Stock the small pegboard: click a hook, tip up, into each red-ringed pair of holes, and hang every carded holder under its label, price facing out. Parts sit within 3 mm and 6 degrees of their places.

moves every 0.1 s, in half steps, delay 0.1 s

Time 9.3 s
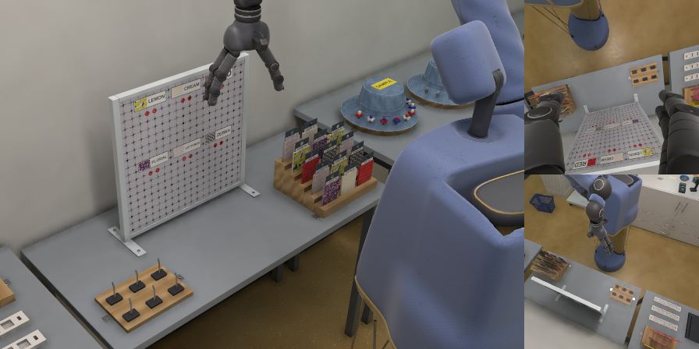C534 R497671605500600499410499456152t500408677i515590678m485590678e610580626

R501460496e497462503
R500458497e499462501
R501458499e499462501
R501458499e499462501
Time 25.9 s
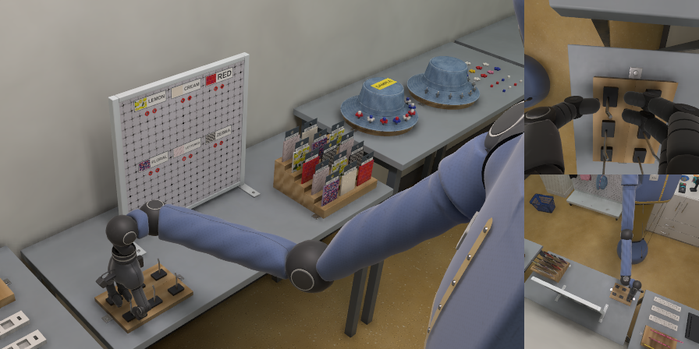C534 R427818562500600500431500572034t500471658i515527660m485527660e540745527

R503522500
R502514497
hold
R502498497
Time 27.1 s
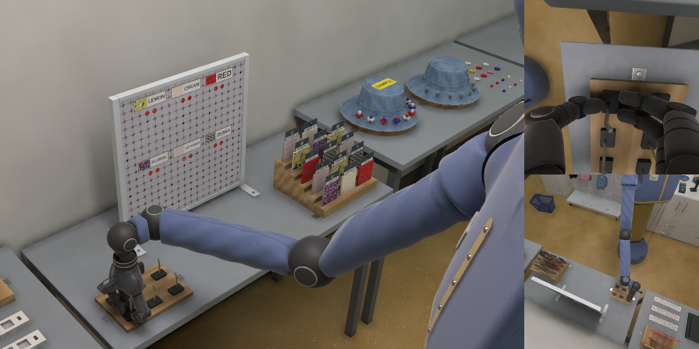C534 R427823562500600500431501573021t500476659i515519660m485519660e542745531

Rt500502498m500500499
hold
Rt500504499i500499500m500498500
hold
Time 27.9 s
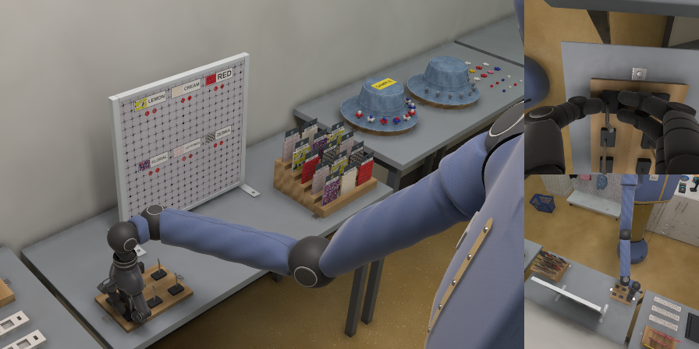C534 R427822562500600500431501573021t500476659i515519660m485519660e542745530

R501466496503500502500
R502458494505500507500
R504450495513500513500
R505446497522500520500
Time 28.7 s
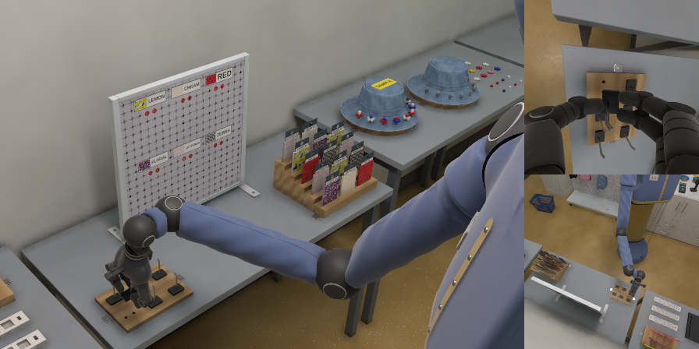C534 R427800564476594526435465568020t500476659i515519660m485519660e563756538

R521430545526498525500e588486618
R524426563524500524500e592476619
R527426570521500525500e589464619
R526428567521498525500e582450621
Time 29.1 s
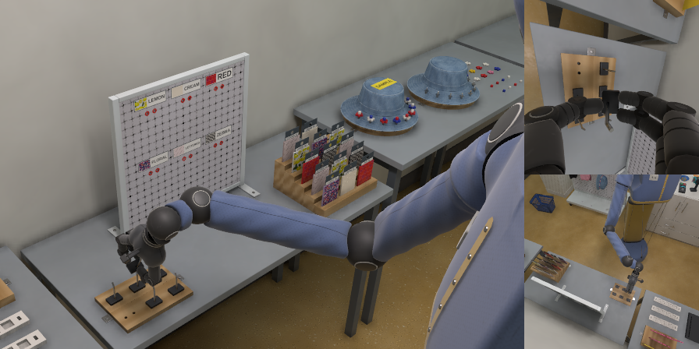C534 R431784577460581542444442559020t500476659i515519660m485519660e581751562

R527428570523498523500e578438623
R525426571524498524500e572424621
R525426571524500524500e565412615
R527428572524500524500e555406605
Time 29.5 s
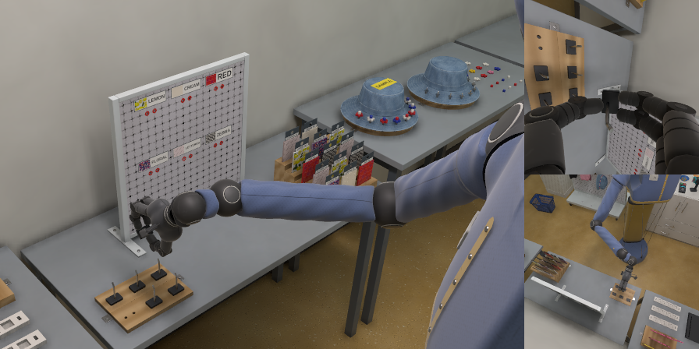C534 R436768592447565555455424547020t500476659i515519660m485519660e596736588

R527424575524500524500e546398600
R527426572525500523500e534388593
R526424574525500523500
R524424575524500524500
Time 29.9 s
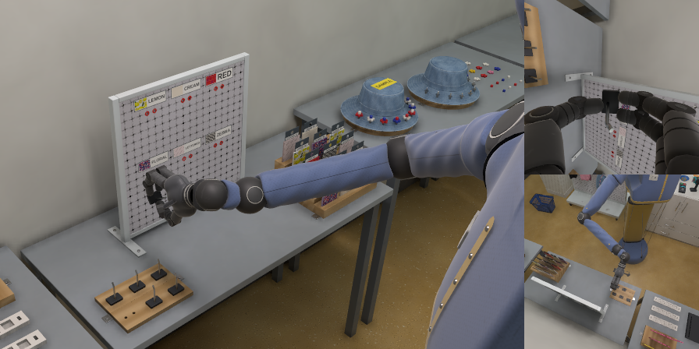C534 R442751610438543565470410531020t500476659i515519660m485519660e604711609

R526426574524500524500
R526424574526500525500
R523424574526500525500
R520426575525500523500
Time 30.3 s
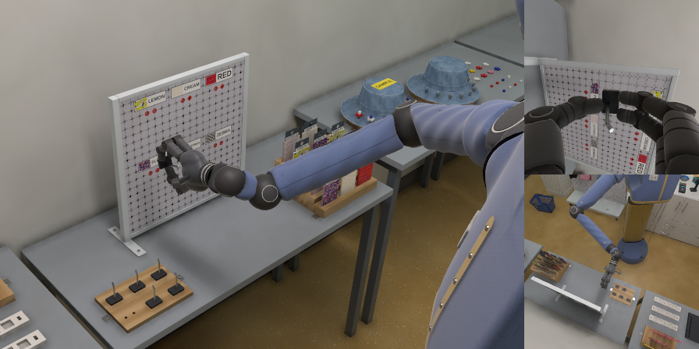C534 R447734627431519570487402514020t500476659i515519660m485519660e608698616

R507434575522502520500e508482509
R491448572518502516500e496488505
R476466563511500511500e489496501
R469480549507500508500e484500498
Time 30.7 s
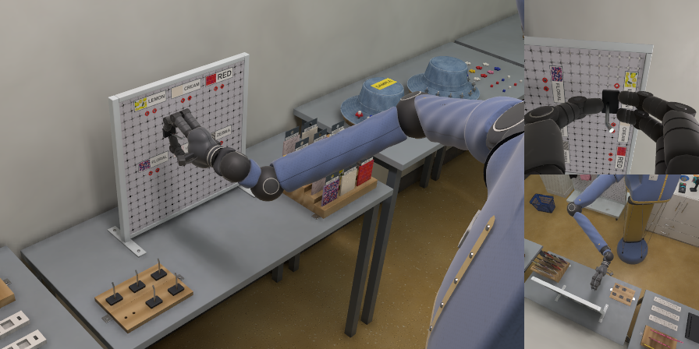C534 R446724642431503572498400502020t500476659i515519660m485519660e609694618

R473488534
R482494519
R493498505
R500498497
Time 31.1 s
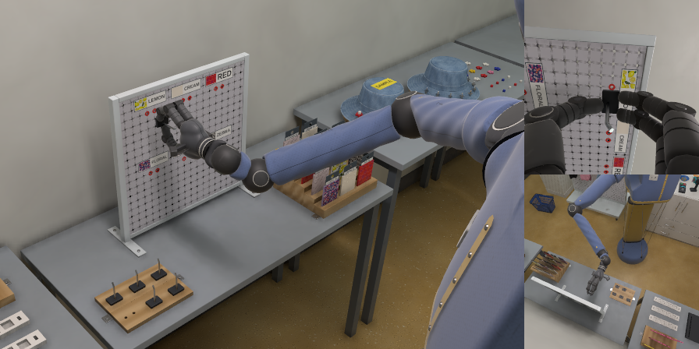C534 R441722649431500572500400500020t500476659i515519660m485519660e606694618

hold
hold
R501496496
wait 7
R496498505m500495497
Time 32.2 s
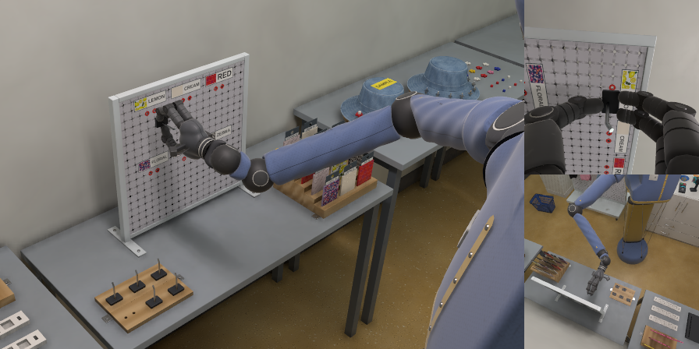C534 R441722649431500572500400500020t500476659i515519660m485519660e606694618

R489498514t500506498i500495498m500493496
R481498524502502501500t500509496i500493497m500491495
R479498527
R480498525t500510496
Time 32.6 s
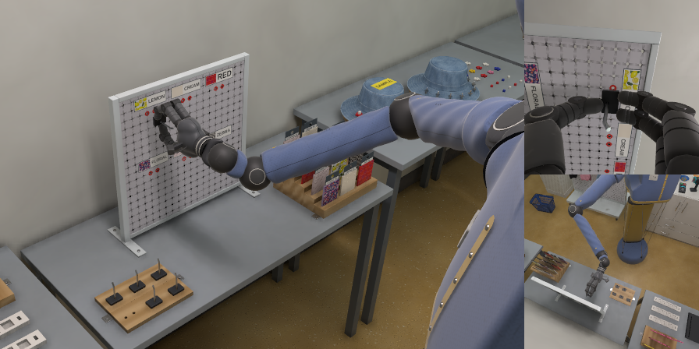C534 R438723654431499572501400500020t500476659i515518660m485518660e603696617

R484496523t500510495
R486496517e486500499
R486496512500500503500e484500498
R484496513
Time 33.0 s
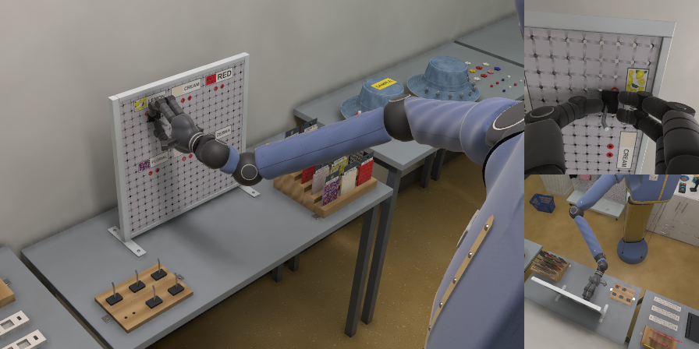C534 R434723659431499573501400499020t500476660i515518660m485518660e600696616

R484496518
R481496521
R479496524i500492498m500492498
hold
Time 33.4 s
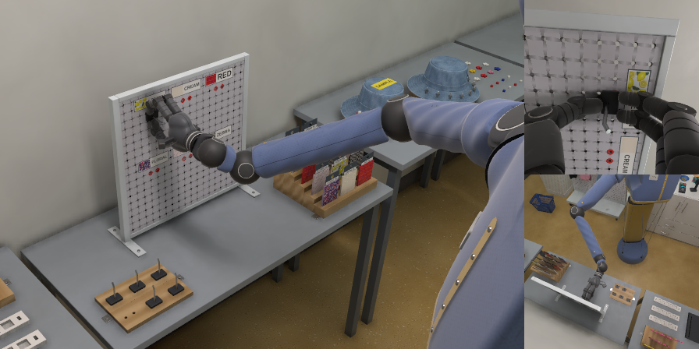C534 R432723660431498572502400500021t500475657i515519659m485519658e599696615

hold
R486496517
R491496511
R498496503
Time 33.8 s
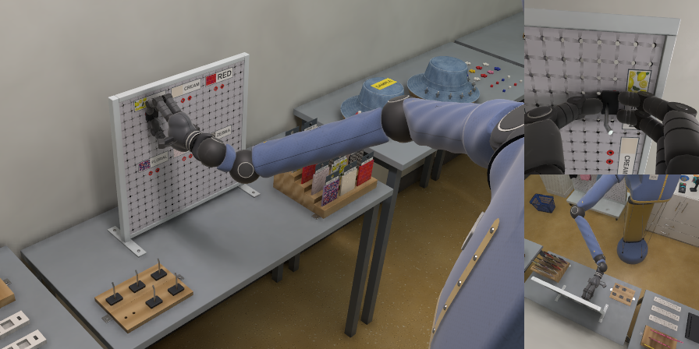C534 R432723660431499572502400500021t500475657i515519658m485519658e599696615

R504496495
R506496492
R507496491
hold
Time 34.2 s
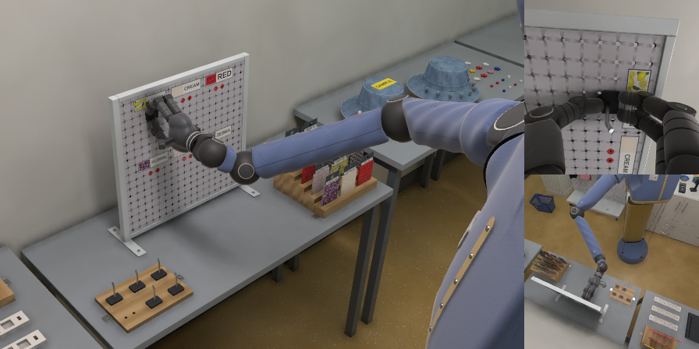C534 R433723660431498573502400500020t500477659i515519660m485519660e600696616

R506496492
hold
hold
R510496487t500505498i500496498m500496498
R516496482t500500499i500500499m500501500
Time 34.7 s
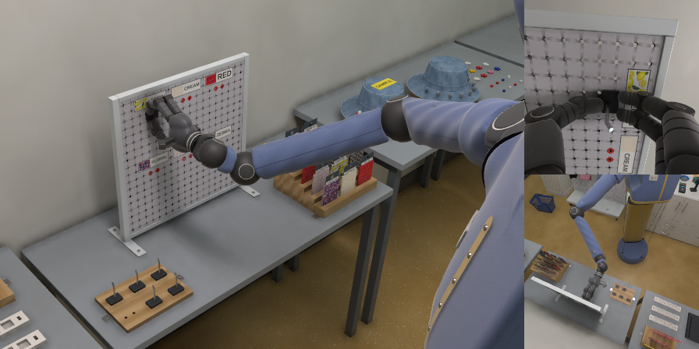C534 R433723659431498573502400500020t500476660i515518661m485519661e600696616

R528496468t500499500i500502500m500502500e515494504
R538494459t500492501i500510501m500509501
R551496446t500493500i500510500m500510500
R561502433500500497500m500507500
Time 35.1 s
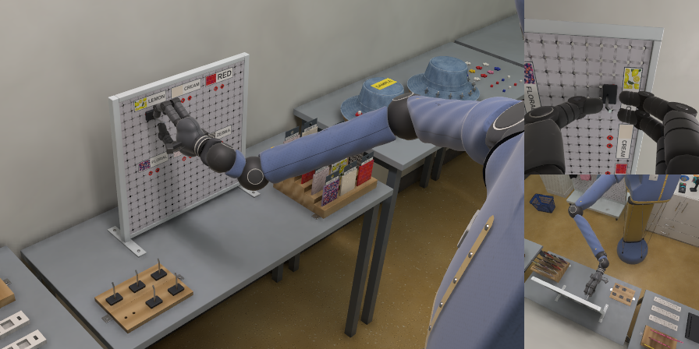C534 R442723651431499573502400500029t500472659i515524661m485524661e606695617

R554510425497500495500e526502503
R542522424491502493500e514504501
R521544422486502486500e505512497
R502564423479500478500t500501500e498516493
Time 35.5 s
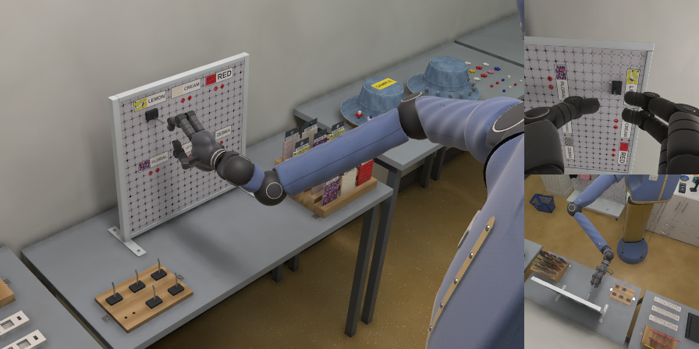C534 R450729635431509572495400507035t500470658i515528660m485527660e610696618

R492572423474500475500e497518490
R490570426474500475500e500524487
R489570427474500475500e502538481
R489568430475500477500
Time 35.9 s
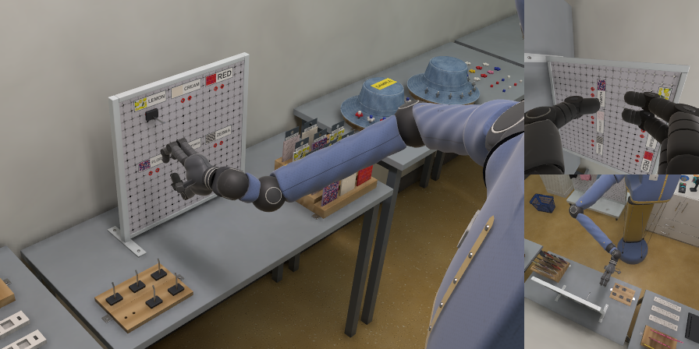C534 R448747619436535568476406525034t500471658i515528660m485527660e608702614

R491562434475498477500
R489564433474498475500
R490562439476498476500
R492560443478498480500e485618406
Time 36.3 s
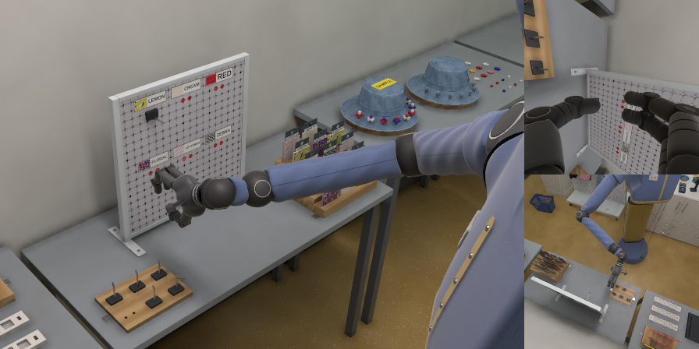C534 R445762605444557559461418542034t500471658i515528660m485527660e608724601

R491554447481500482500
R490548451482500481500
R490552449482498481500
R491550450482500481500
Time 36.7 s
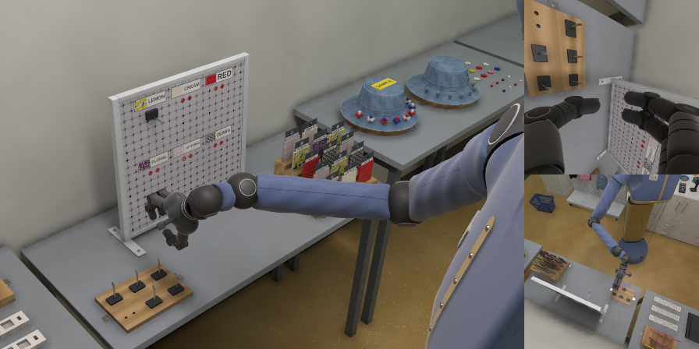C534 R444776594452573549450432553034t500471658i515528660m485527660e601746578

R488548450482500481500
R488550447482500484500
R488550450484502482500
R490554451481502479500
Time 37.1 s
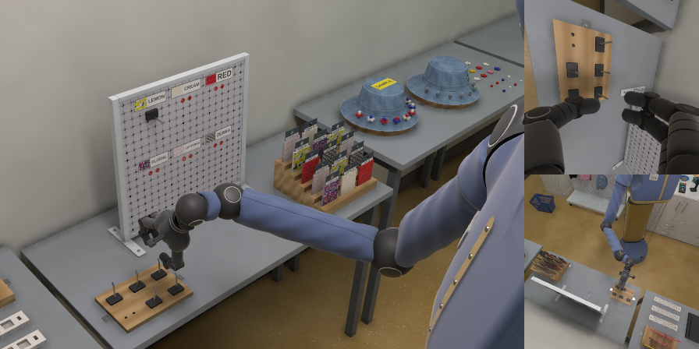C534 R442789583463585538441447561034t500471658i515528660m485527660e590761551

R487556452479500478500
R489556463477500477500
R492552481477500474500
R495550493475500473500
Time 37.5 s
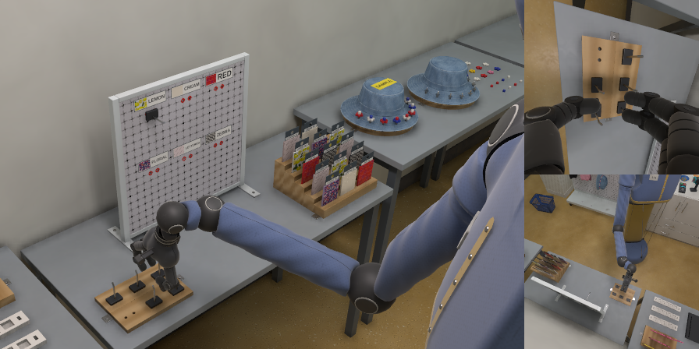C534 R441803575479596521434471569034t500471658i515528660m485527660e573764527

R497548500477502474500
R497542500479502478500
R499532502484500482500
R500520500488500486500
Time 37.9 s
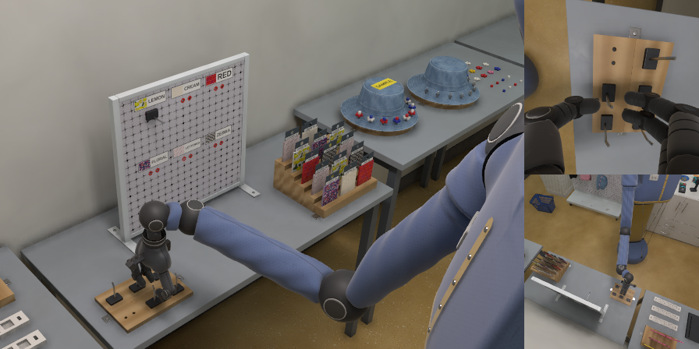C534 R440814575496600503431495572034t500471658i515528660m485527660e557758519

R500510500493500492500
R500502500498500496500
hold
hold
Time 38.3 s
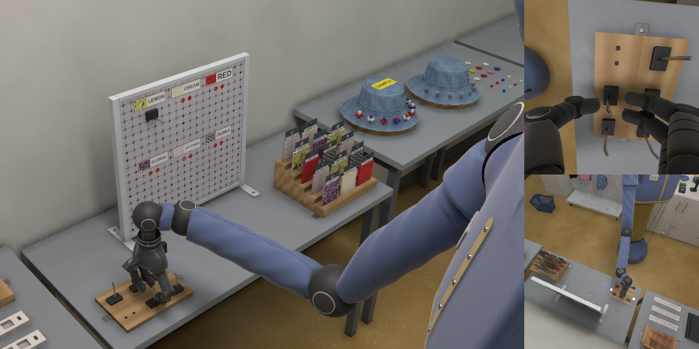C534 R440816575500600500430500572034t500471658i515528660m485527660e553756520

hold
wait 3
R500496500
hold
hold
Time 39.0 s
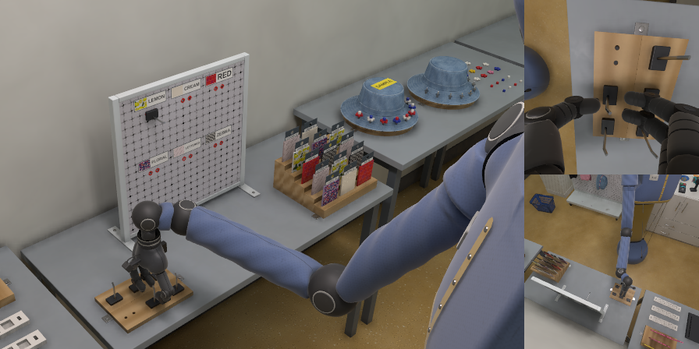C534 R440816575500600500430500572034t500471658i515528660m485527660e553756520

hold
R501506498499502502500
R501518498
R501524498
R501524498
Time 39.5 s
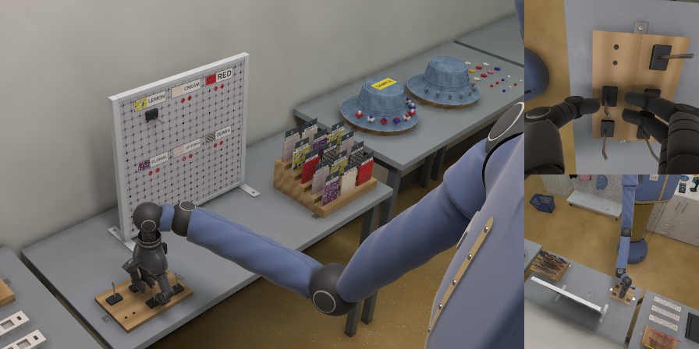C534 R440819575500600500431500572034t500471658i515528660m485527660e554756522

R502520497
R502512497
R500504497
R501498498
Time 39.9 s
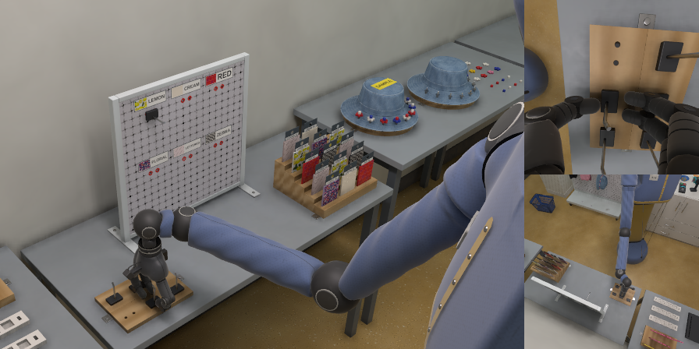C534 R440823575500600500431500572034t500471658i515528660m485527660e555756523

hold
Rt500504500i500496500m500495500
Rt500505500i500495500
Rm500495500
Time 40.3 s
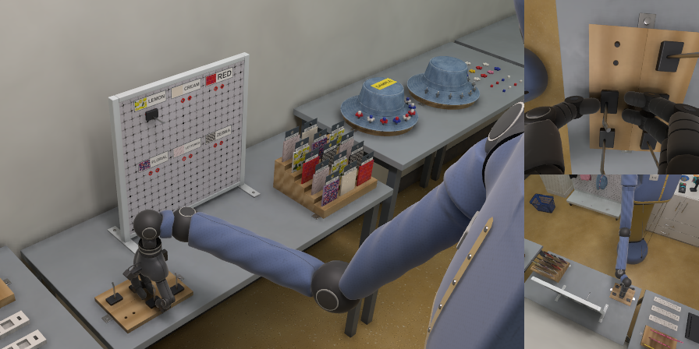C534 R440823575500600500431500572030t500473658i515526660m485525660e555757523

Rt500503500i500495500m500495499
Rt500498500i500495500m500495500
Ri500495500m500495500
Ri500495500m500495500
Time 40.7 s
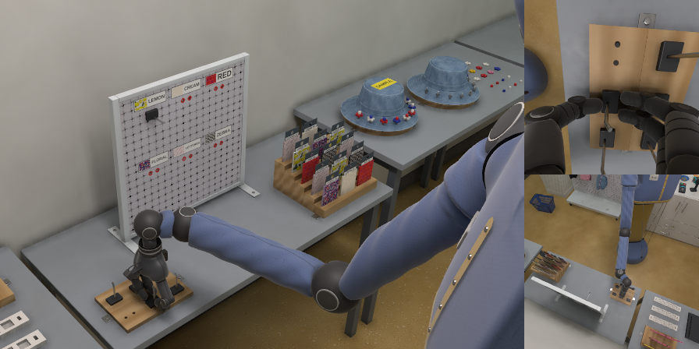C534 R440823575500600500431500572023t500475659i515520660m485519660e555757523

Ri500495500m500495500
Ri500495500m500495500
Ri500499500m500498500
Rt500505499m500499499
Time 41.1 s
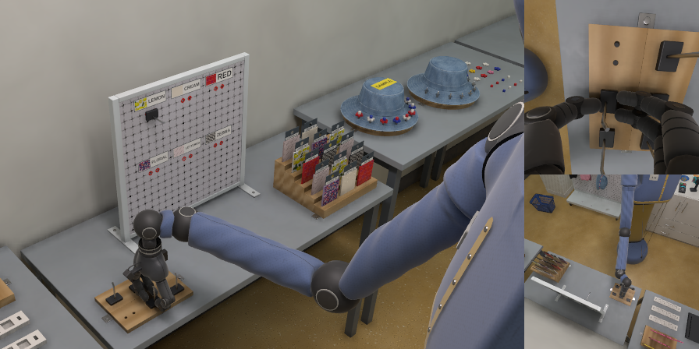C534 R440823575500600500431500572021t500473659i515516660m485515661e555757523

Ri500500499m500499498
Rt500506499i500498499m500497499
hold
Rm500496498
Rm500496498
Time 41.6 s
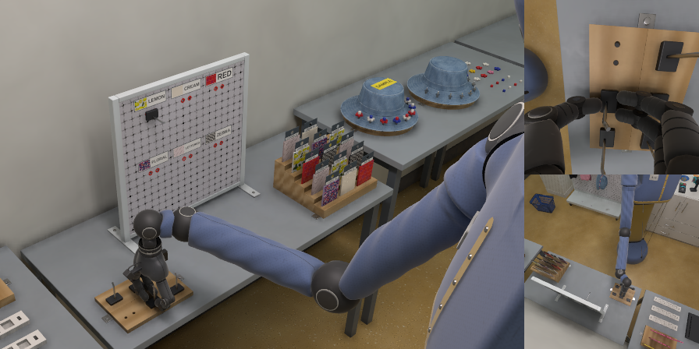C534 R440823575500600500431500572020t500474659i515517661m485517661e555757523

hold
R500496497
R500490497
R501480498e489492504
R502468497502502501500e490494500
R501460496505500504500e498502496
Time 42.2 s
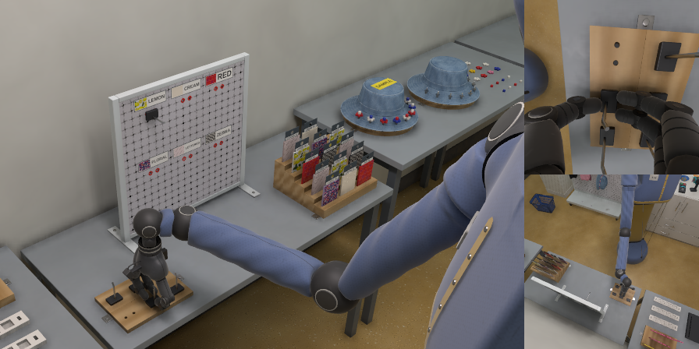C534 R440821575500600500431500573020t500474660i515517661m485517661e555756523

R501456496513500510500
R504450495519500518500
R505446494523498523500
R505444497524498524500
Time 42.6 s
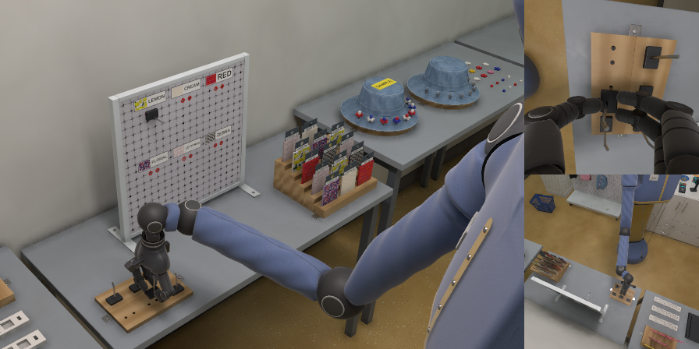C534 R440811575490599511432485572020t500474660i515517661m485517661e565762523

R505446504527500524500
R506450512526500525500
R509460527524498524500
R512470540523498523500e587476619
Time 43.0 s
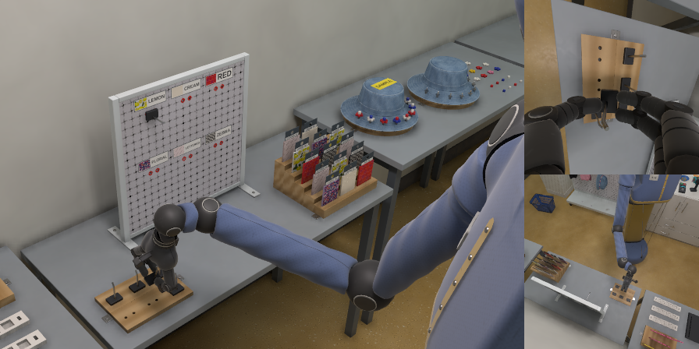C534 R440800577474592528436462567020t500474660i515517661m485517661e579764536

R513474548521500522500e583466614
R513476551520500523500e577456612
R514476557523498523500e570444614
R514476562524498524500e564438609
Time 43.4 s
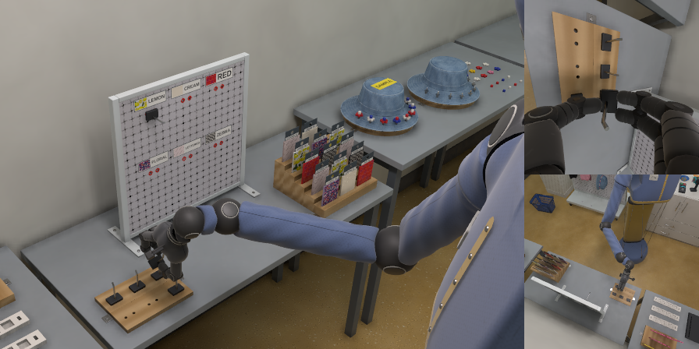C534 R442794589458579545445439557020t500474660i515517661m485517661e600753568

R515474565524500524500e554436596
R515472568526500525500e542432589
R515474568527500527500e531428583
R515474568527500527500e519434569
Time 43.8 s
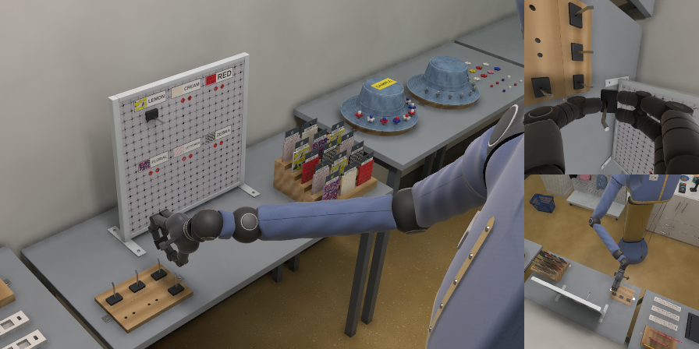C534 R444788602447563556456423546020t500474660i515517661m485517661e608742584

R515474568527500527500e511448550
R515472568527500527500
R515472568529500525500
R512472568529500525500
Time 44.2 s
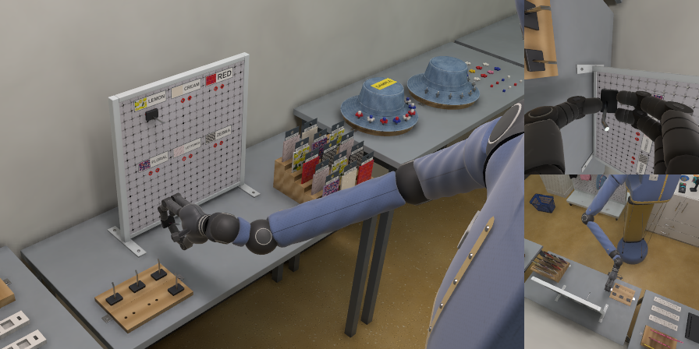C534 R448782620435536567475407527020t500474660i515517661m485517661e611729597

R511474570529502525500
R504474572526502525500e485504493
R492476575523500523500e475504493
R477482574518500516500e465506490
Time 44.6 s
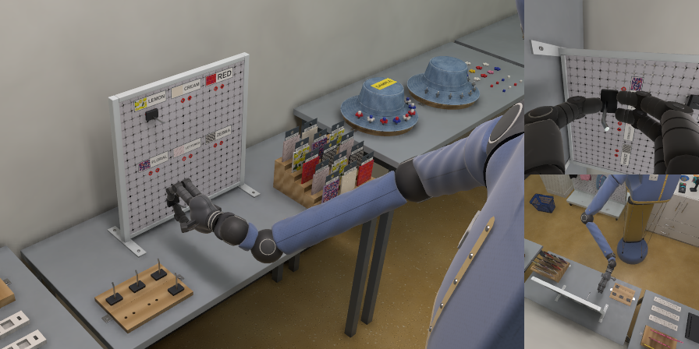C534 R449776637431510572493401507020t500474660i515517661m485517661e609729596

R468488566513502510500e456506488
R463492553506502505500e455504490
R464496535e462502490
R476496524
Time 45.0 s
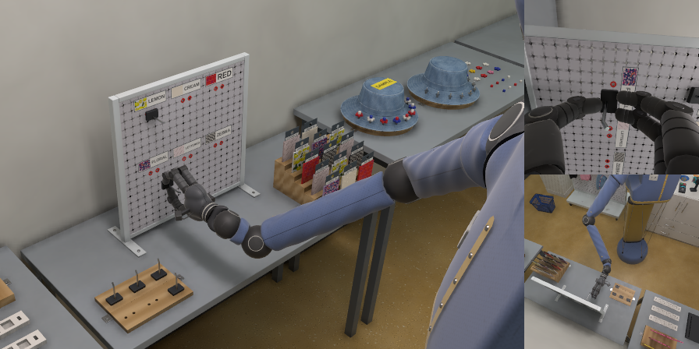C534 R441774650431500573500400499020t500474660i515517661m485517661e601730594

R487496513
R496496502
hold
hold
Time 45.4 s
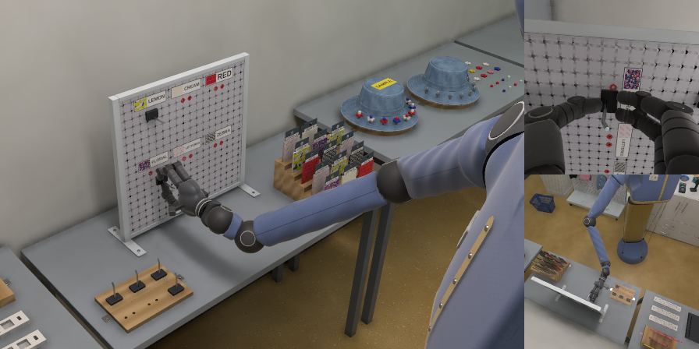C534 R439774653431500573500400500020t500474660i515517661m485517661e599730594

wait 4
R501494496
hold
hold
R495494506
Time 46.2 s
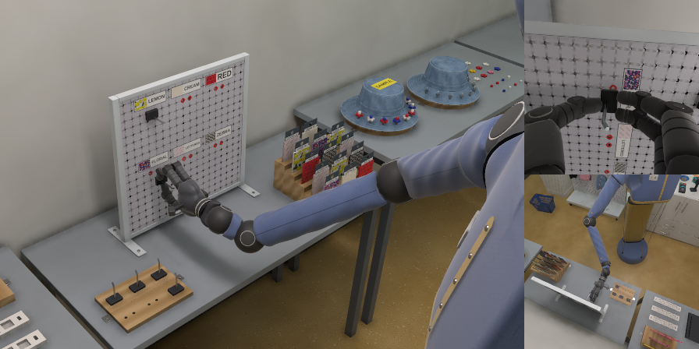C534 R439774653431500573500400500020t500474660i515517661m485517661e599730594

R489494514498500499500t500507496i500496499m500494497
R484494518t500510494i500494498m500492496
R482494519500498497500t500511493i500493497m500491495
R484494518t500511494
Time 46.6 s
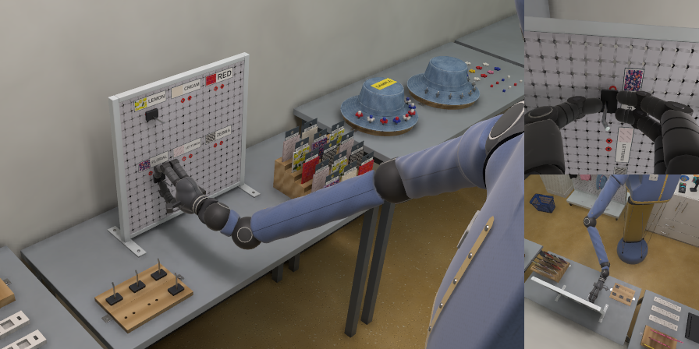C534 R436773656431501573499400501020t500474660i515517661m485517661e597729594

R488494516
R486496514
R482494516
R479494519
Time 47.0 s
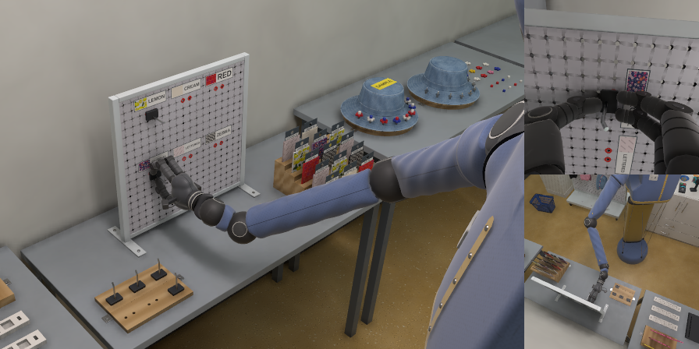C534 R433774660431502572498400501020t500474659i515517660m485517660e595729594

R477494523e470494496
R480494522
hold
R485494516
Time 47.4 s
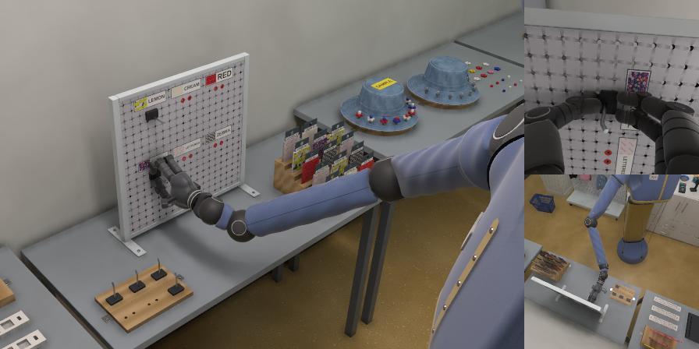C534 R432774660431502572498400501021t500473657i515517658m485517658e593728594

R490494510
R499494502
R505494494
R507492491t500511496i500492497m500491497
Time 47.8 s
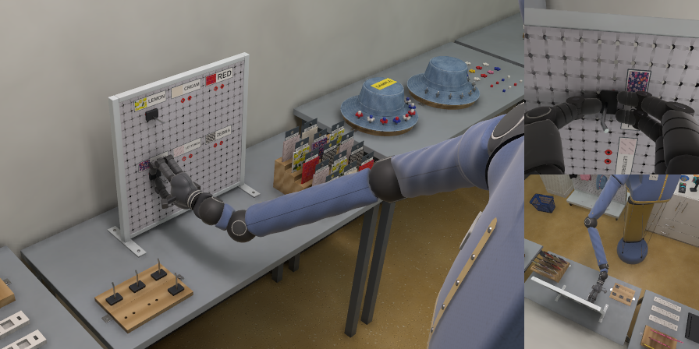C534 R433774660431502572498400501020t500474658i515517660m485517659e594728594

R506492489
R506492489
hold
hold
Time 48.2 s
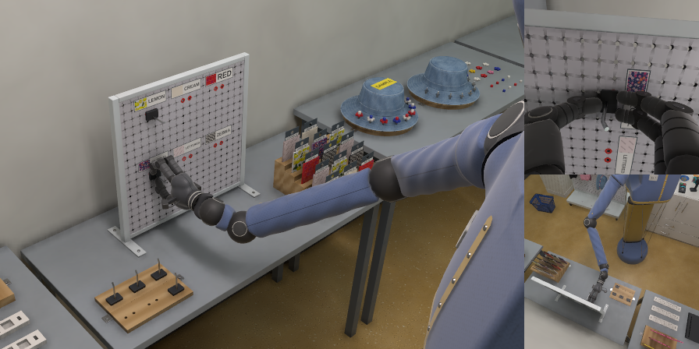C534 R433773660431502572498400501020t500474660i515516660m485516660e595728594

R510494487t500509495i500494497m500493497
R515494481t500503498i500498499m500498499
R526496470t500499499i500502500m500501500
R534494463t500492502i500510502m500511502e525500504
